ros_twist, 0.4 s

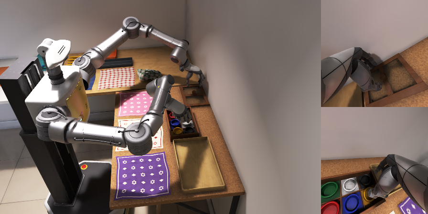R 642 42 897, 14 21 -97, 86 -51 1, 36, tips 13 15 134, 16 87 135, 7 47 80, -11 43 71. L 716 395 878, -1 0 -100, -97 -24 1, 59, tips 12 -13 134, 25 -87 136, 7 -90 135, -11 -90 131. Base. Camera 641 -988 1805, -8 78 -63, 100 8 -4

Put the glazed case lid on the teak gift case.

right_twist: {linear: {x: -0.070, y: -0.205, z: 0.018}, angular: {x: -0.17, y: 0.06, z: 0.34}}
right_gripper: {position: 0.036}
right_thumb: {thumb_x: 0.000, thumb_y: 0.000, thumb_z: 0.000}
right_index: {index_x: 0.000, index_y: 0.000, index_z: 0.000}
right_middle: {middle_x: 0.000, middle_y: 0.000, middle_z: 0.000}
right_ring: {ring_x: 0.000, ring_y: 0.000, ring_z: 0.000}
left_twist: {linear: {x: 0.002, y: 0.000, z: -0.019}, angular: {x: 0.00, y: -0.02, z: -0.02}}
left_gripper: {position: 0.045}
left_thumb: {thumb_x: 0.000, thumb_y: -0.007, thumb_z: 0.000}
left_index: {index_x: 0.000, index_y: 0.005, index_z: 0.000}
left_middle: {middle_x: 0.000, middle_y: 0.012, middle_z: 0.000}
left_ring: {ring_x: 0.000, ring_y: 0.014, ring_z: 0.000}
cmd_vel: {linear: {x: 0.000, y: 0.000}, angular: {z: 0.000}}
